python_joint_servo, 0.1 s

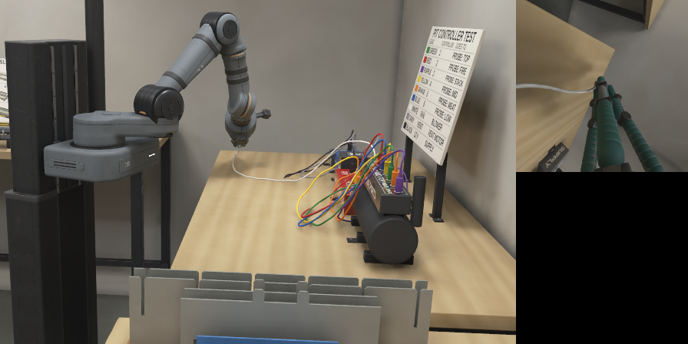R joints -27 -36 38 128 107 56 25, 240 566 927, -32 77 -55, -92 -12 36, 17. Torso joints 726. Base. Camera 1033 -1457 1347, -33 92 -23, 94 34 3
arm.servo_j([-0.478, -0.626, 0.670, 2.226, 1.874, 0.982, 0.435])
arm.gripper.move(0.017)
torso.move(0.726)
base.move(0.000, 0.000, 0.000)

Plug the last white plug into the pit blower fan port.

arm.servo_j([-0.475, -0.571, 0.579, 2.137, 1.609, 0.832, 0.659])
arm.gripper.move(0.000)
